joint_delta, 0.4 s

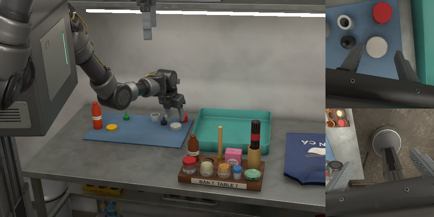R joints 157 -5 -119 99 -37 60 -154, 385 33 657, 0 0 -100, 0 -100 0, 110. L joints 18 20 52 63 10 -73 -7, 395 713 65, 15 22 -96, 84 -54 0, 60. Torso joints 924. Base. Camera 531 -1203 1004, -9 90 -42, 100 8 -5

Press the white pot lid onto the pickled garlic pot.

L502505508474496521501500 B500500500
